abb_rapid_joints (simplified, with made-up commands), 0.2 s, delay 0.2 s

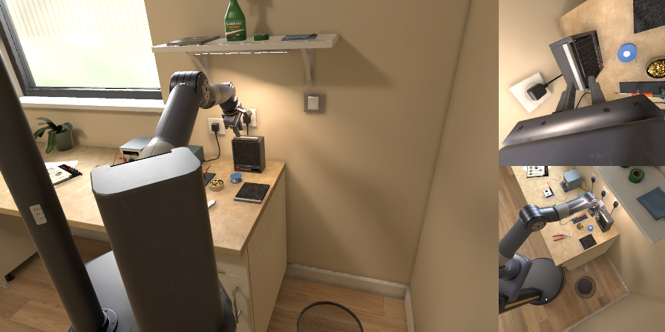R joints 38 69 31 -5 52 -81, 646 -483 976, 32 -34 -88, -61 64 -47, 28. Torso joints 551. Camera -569 36 1466, 81 -37 -45, -45 -89 -7
MoveAbsJ [38.5,69.2,31.1,-4.5,52.2,-80.6], v10, fine, tool0;
g_MoveTo 27.6;
Set_torso [551.1];

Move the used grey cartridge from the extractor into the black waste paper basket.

MoveAbsJ [39.5,74.0,24.5,-3.1,53.5,-82.6], v150, fine, tool0;
